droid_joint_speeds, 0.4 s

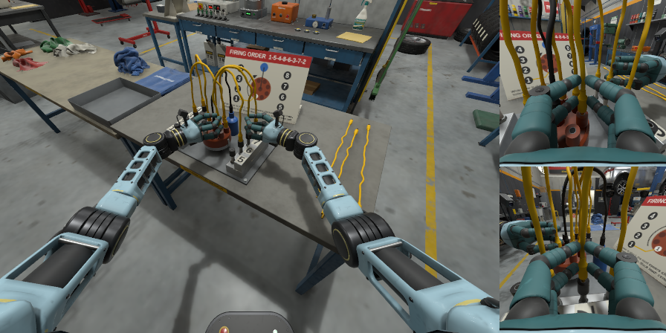R joints 43 0 -14 50 96 -41 4, 712 0 170, 61 79 -3, 79 -61 0, 4, tips 19 -10 129, 19 10 129, -19 12 130, -19 -12 130. L joints 46 16 -24 46 121 -48 -3, 716 117 170, 60 -80 -1, -80 -60 1, 3, tips 18 10 129, 19 -9 130, -19 -13 131, -19 13 131. Torso joints 753. Base. Head 0 49. Camera 132 0 590, 66 0 -75, 0 -100 0

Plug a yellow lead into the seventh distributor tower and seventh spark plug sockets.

[0.03, -0.05, 0.07, -0.19, 0.08, -0.04, -0.21, 1.00, 0.000, 0.000, 0.000, 0.000, 0.000, 0.000, 0.000, 0.000, 0.000, 0.000, 0.000, 0.000, 0.04, -0.08, 0.06, -0.23, 0.03, -0.08, -0.18, 1.00, 0.000, 0.000, 0.000, 0.000, 0.000, 0.000, 0.000, 0.000, 0.000, 0.000, 0.000, 0.000, 0.000, 0.000, 0.000, 0.000, 0.00, 0.00]
